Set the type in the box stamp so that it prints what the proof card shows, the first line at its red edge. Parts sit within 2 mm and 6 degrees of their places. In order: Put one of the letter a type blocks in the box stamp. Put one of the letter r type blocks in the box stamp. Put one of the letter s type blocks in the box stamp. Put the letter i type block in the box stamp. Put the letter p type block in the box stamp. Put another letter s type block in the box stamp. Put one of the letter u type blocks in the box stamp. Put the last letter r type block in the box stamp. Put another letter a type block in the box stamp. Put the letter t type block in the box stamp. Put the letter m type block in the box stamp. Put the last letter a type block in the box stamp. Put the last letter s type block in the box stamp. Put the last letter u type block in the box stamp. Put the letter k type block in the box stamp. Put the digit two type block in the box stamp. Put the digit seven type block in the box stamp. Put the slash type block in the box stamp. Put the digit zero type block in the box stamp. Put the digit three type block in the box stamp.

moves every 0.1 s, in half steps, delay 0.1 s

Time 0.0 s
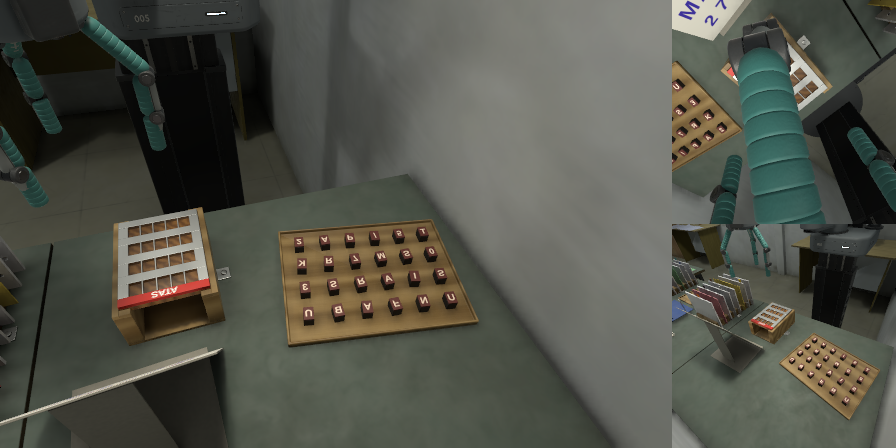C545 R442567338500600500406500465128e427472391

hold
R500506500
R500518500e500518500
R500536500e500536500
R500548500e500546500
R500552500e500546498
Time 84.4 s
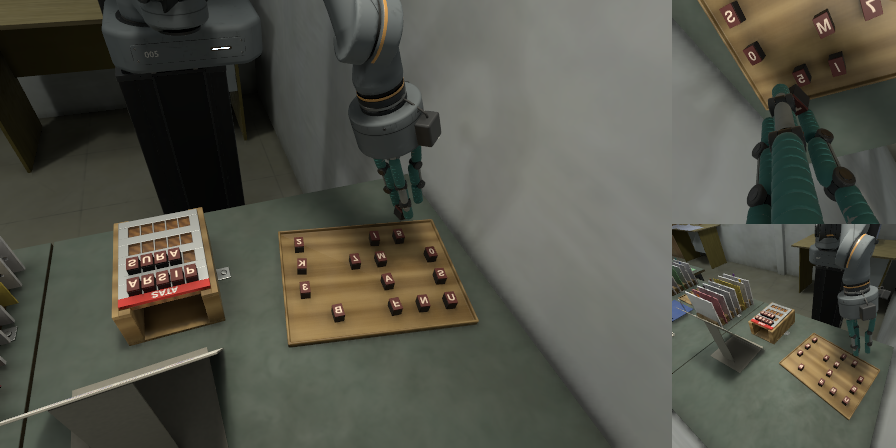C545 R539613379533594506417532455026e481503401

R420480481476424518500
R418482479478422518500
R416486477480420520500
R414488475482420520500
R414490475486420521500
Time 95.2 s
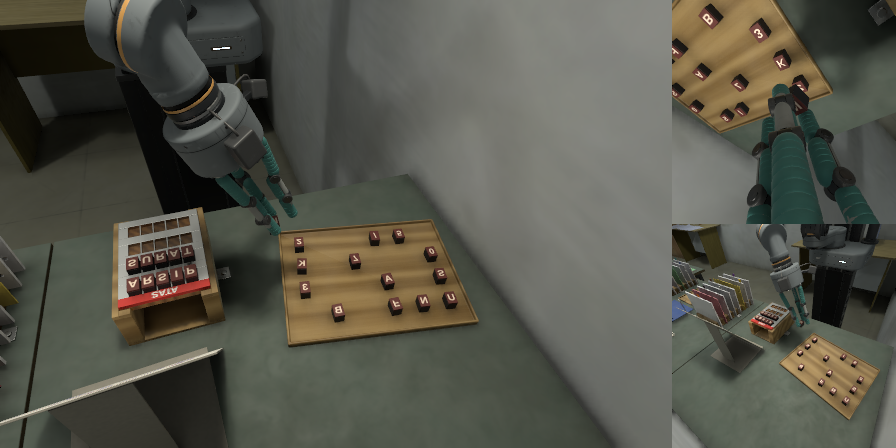C545 R485605359538592512412540472026e440494387

R395494487502498502500
R395496487502498502500
R395500485
R399504485500496500500
R405506486
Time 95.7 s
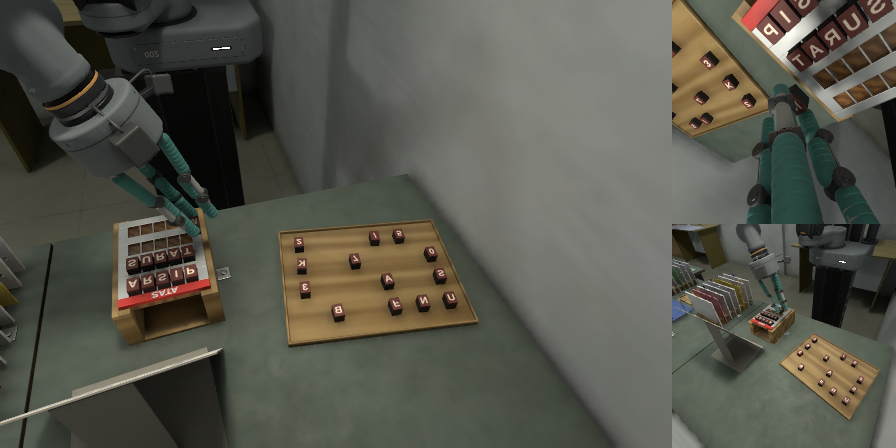C545 R456604355537592513413539471026e421492385

R419510487500498502500
R437514491500498502500
R460516496
R480514496
R492508497
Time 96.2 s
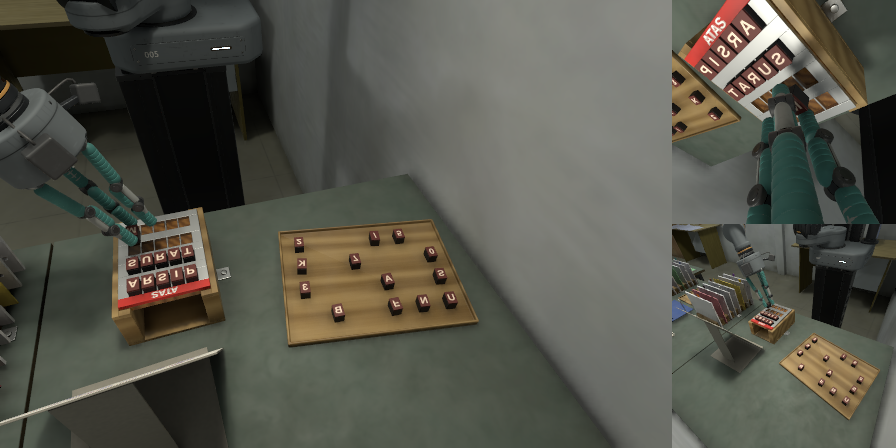C545 R437606352537592514414540468026e409495382

R498502500
hold
hold
hold
R502506500500498500500
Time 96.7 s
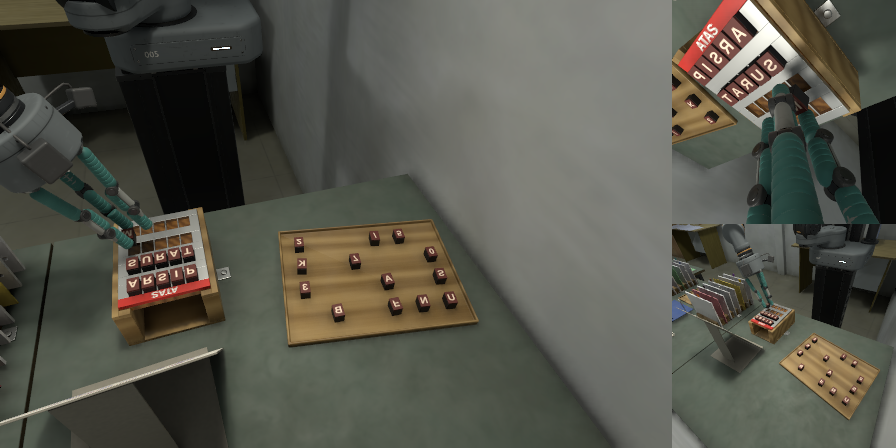C545 R436607352536592514414539468026e408496381

R500510500
R500512500
R500512500
R500512500
R500510500
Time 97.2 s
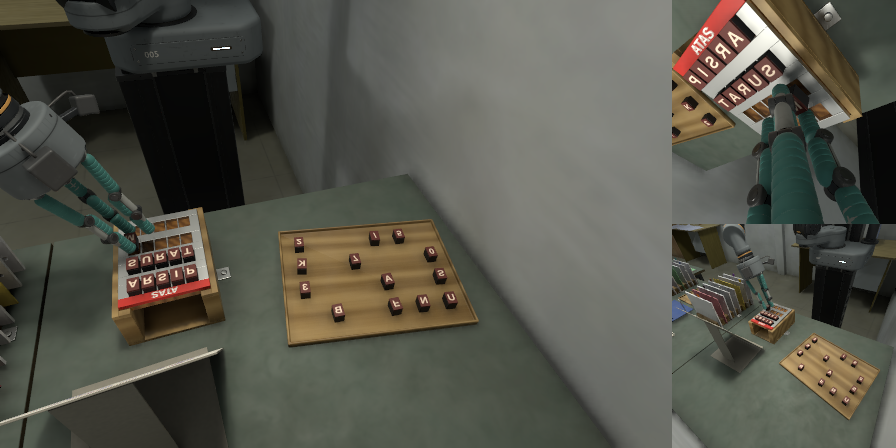C545 R436610352536592514414539468026e409497380

R500510500
R500512500
R500510500
hold
hold
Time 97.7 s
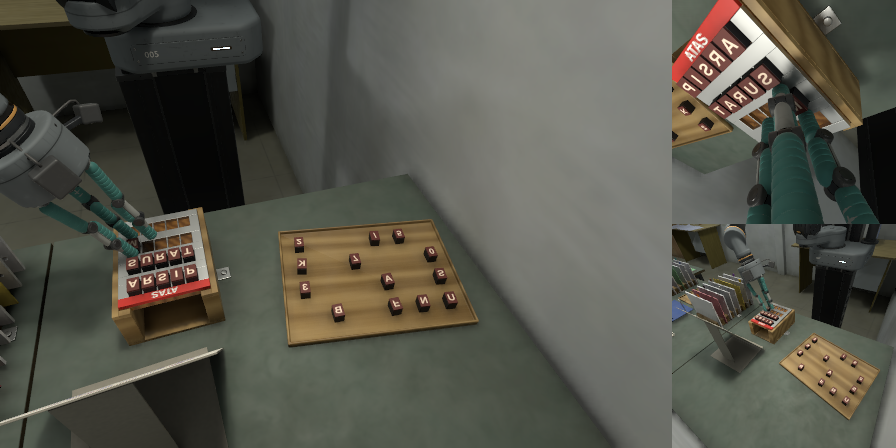C545 R436613352536592514414539468026e409498378

R500500500500500500510
R500500500500500500504
hold
hold
R500500500
hold
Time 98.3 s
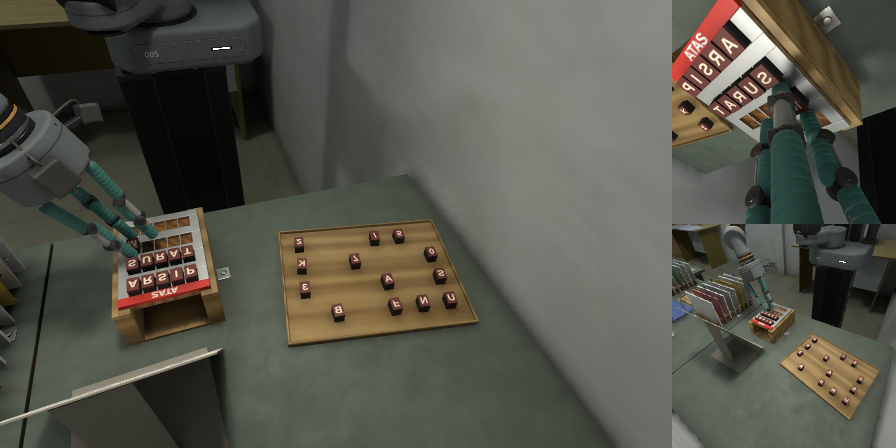C545 R436613352536592514414539468030e409498378

hold
R500488500
R504476500
R522470502
R548470501
R578480502500502500500
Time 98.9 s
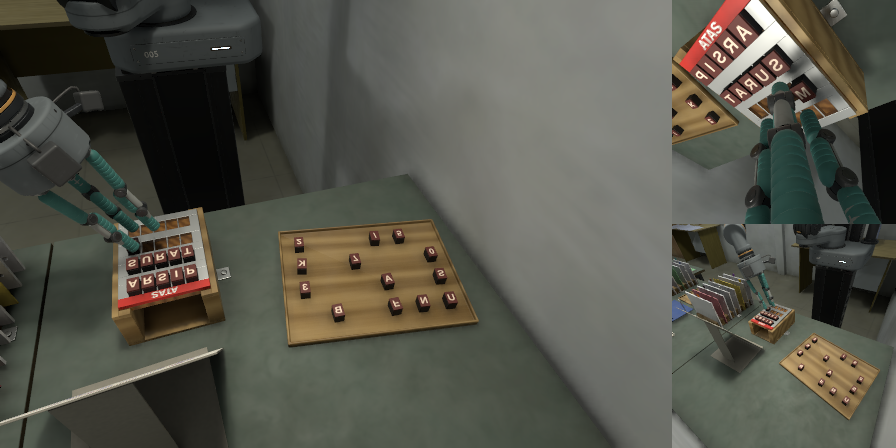C545 R439608352537592514414539468031e410496380

R596488502500502500508
R604496503
R604498501500502500500
R604502501
R604506501
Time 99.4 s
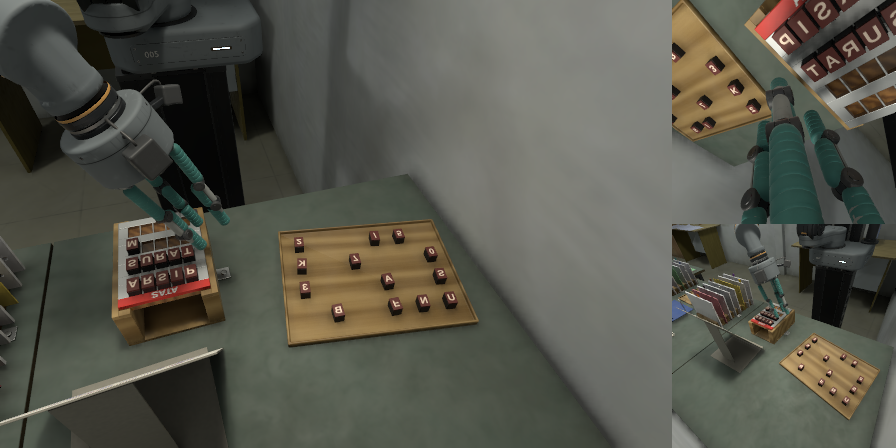C545 R465605353536592513413539469038e426495383

R606508503500502498500
R604510501
R602512501498502500500
R602514501
R604516503498502498500
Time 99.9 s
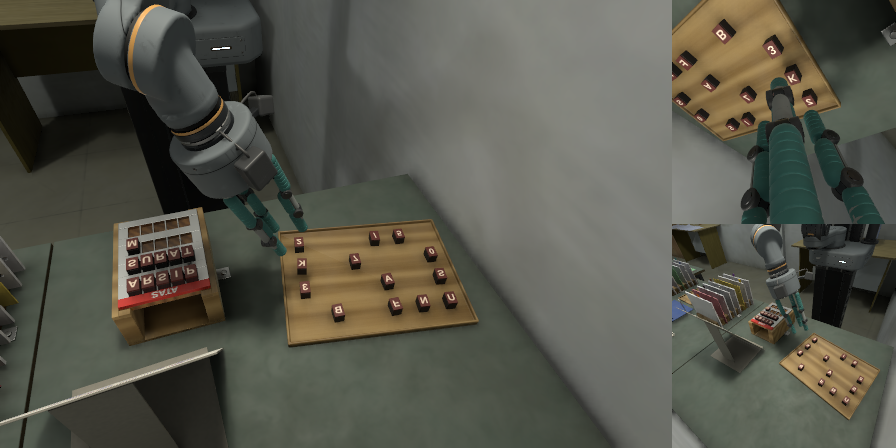C545 R493608354536592513413538470039e445499382

R602520503
R600524501498502498500
R600528501
R594534502498504500500
R586540501
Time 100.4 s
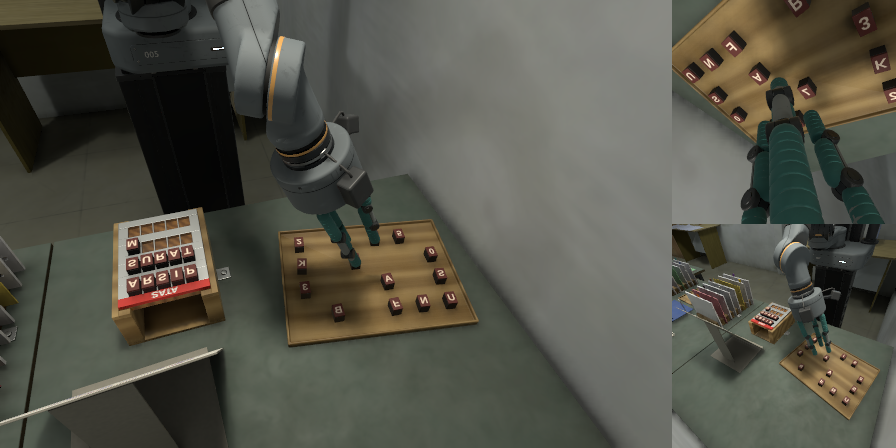C545 R521615355537592513412539471039e464508382

R566542499498502498500
R545542497498502498500
R523534496
R508524497498502498500
R502512498
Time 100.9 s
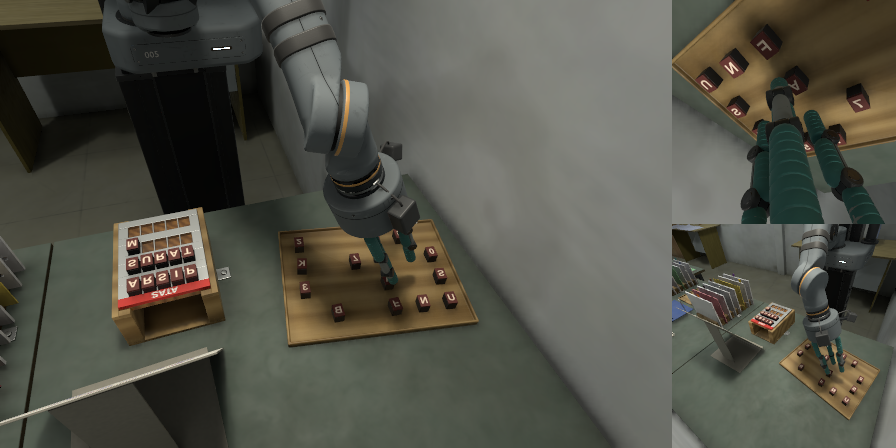C545 R534625356536592512412538473039e476520382

hold
hold
hold
R498514496502500500500
R501526494
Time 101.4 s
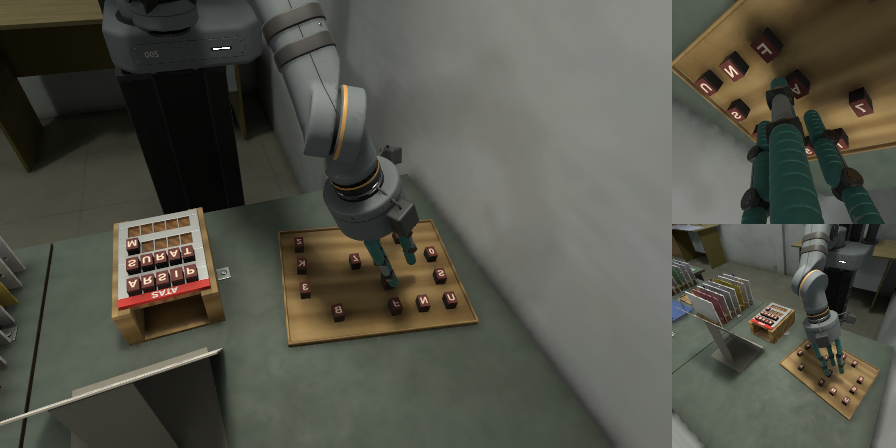C545 R534626356537592511412539473039e476521382

R501526494502500498500
R502518498
hold
hold
R500500500
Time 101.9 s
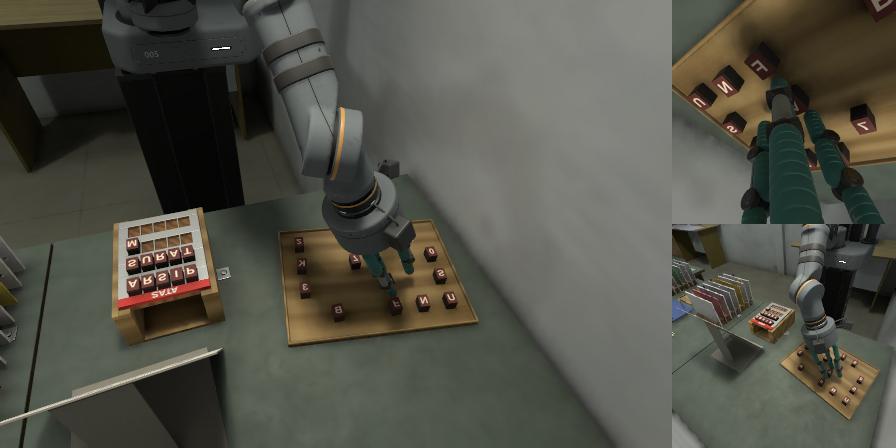C545 R534631355538592513412540474039e477526380

R498500500500500500486
hold
R500500500
hold
hold
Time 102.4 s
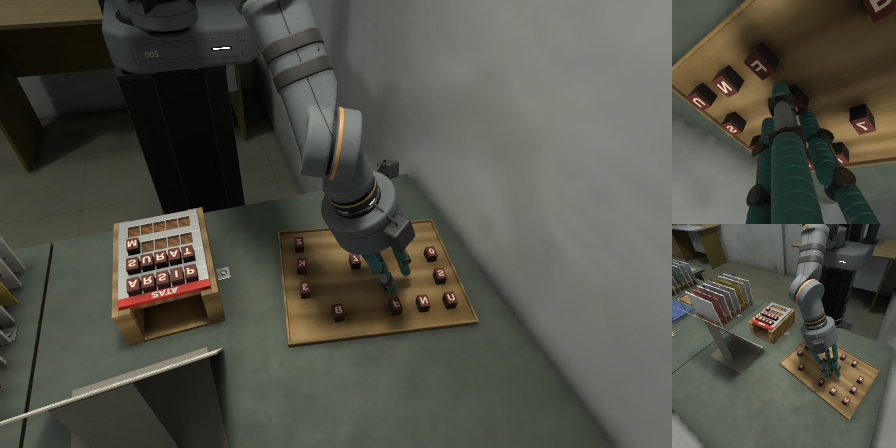C545 R534631355538592512412540474027e476525380

hold
R500492500500500500495
R500480500
R496466500
R490454501500498502500
R474448501496488504505
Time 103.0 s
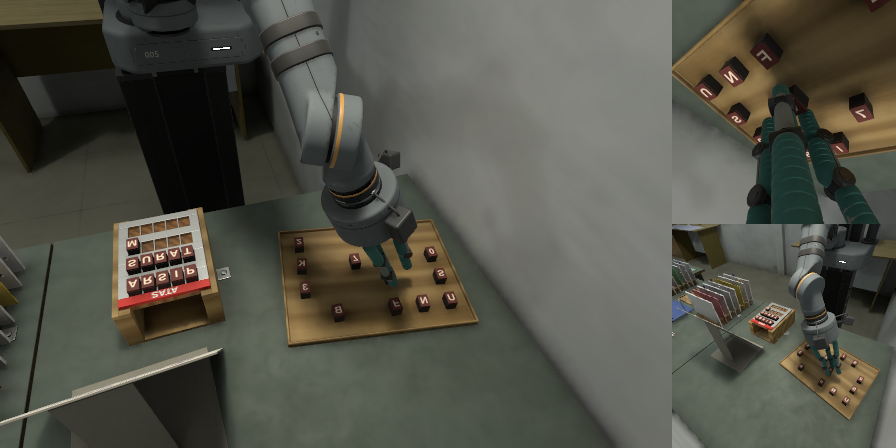C545 R534627355538592512412540474027e476522381

R455446503490476503500
R441452504483462504500
R433460505479452508500
R429470506477440512500
R425474506474430513500
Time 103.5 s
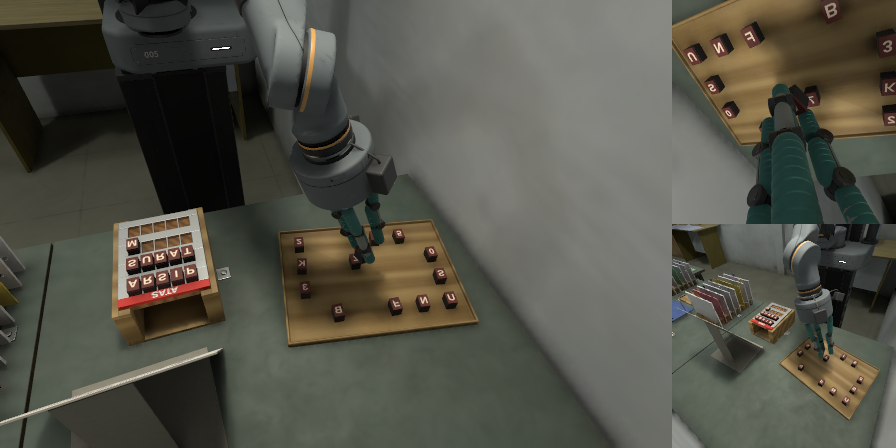C545 R522614355533594509421532447026e468509385

R421478506476424516500
R419482505478422516500
R417486505480422516500
R417488503482424518500
R415490501486424519500
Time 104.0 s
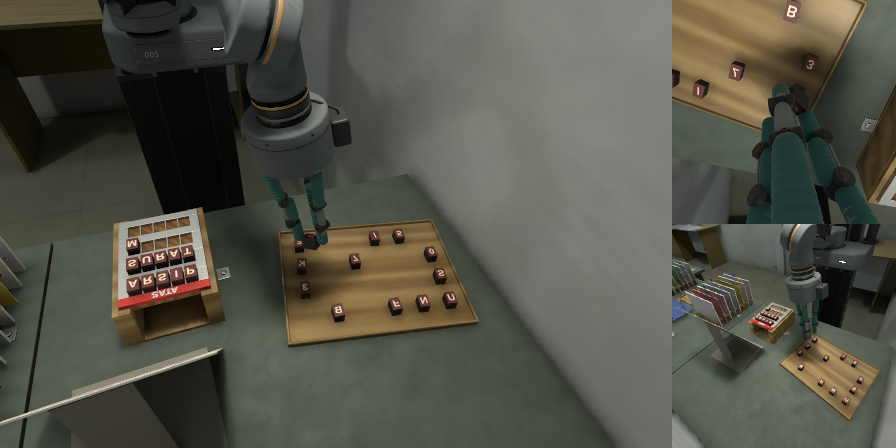C545 R498608356515599503479507403026e459499389

R415490501488422521500
R416492499492422521500
R416492499494422521500
R416494497496422522500
R416494495498422522500
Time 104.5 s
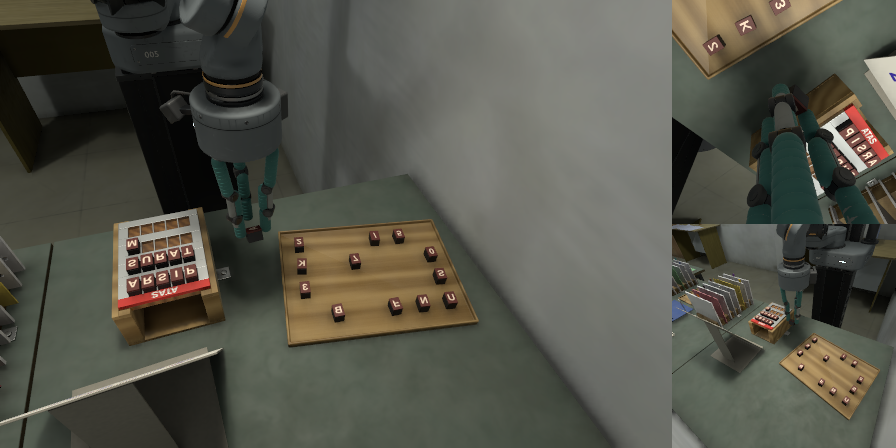C545 R478605356499600499541499409026e451494392

R418496495501422524500
R418496495503422525500
R420498495505424525500
R420500493509424525500
R422504494511426527500
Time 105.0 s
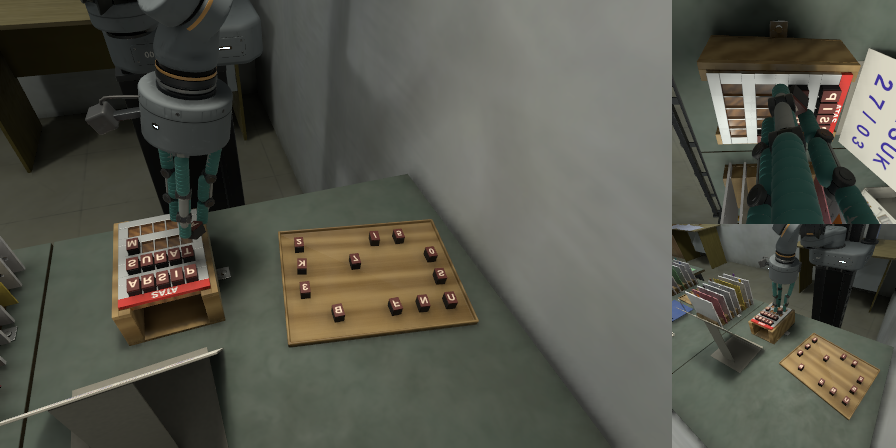C545 R454604354481598492593515465026e444491394

R428506492513428528500
R442508494514436524500
R456512495512448521500
R472512497508462517500
R488512499507474511500
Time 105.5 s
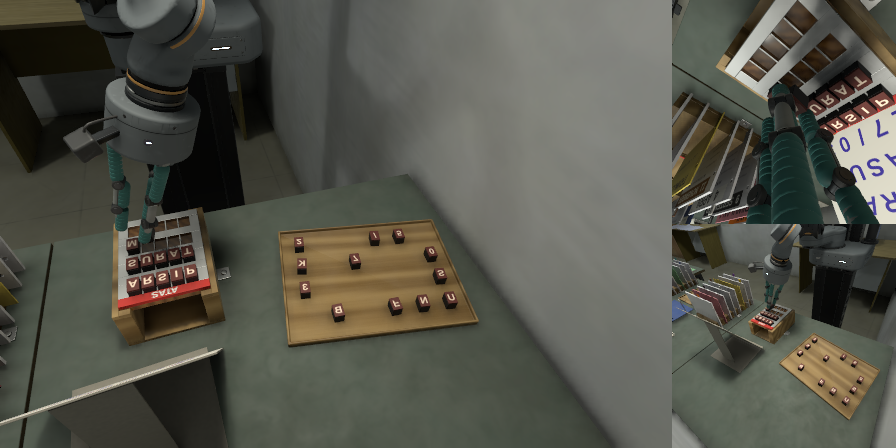C545 R438606352466593487590536524026e441492392

R496508500503486506500
R500502498502496502500
hold
hold
hold
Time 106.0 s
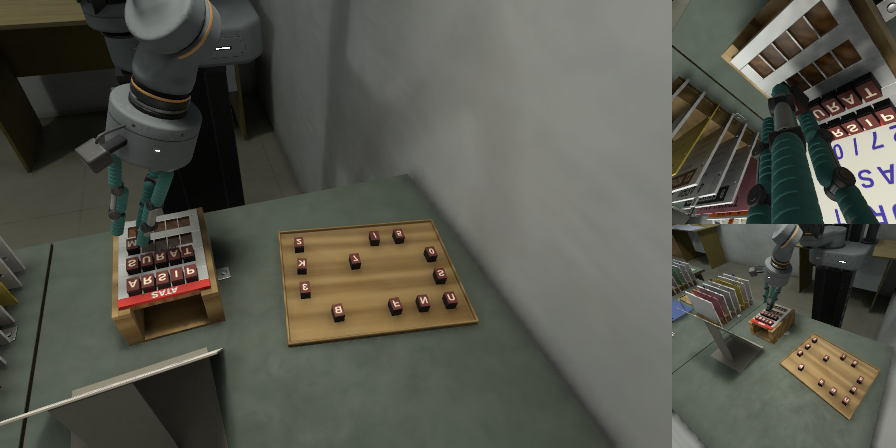C545 R438607352464592486586539533026e443493391

hold
R500504502
R500510502
R500512502
R500512500
R500512500
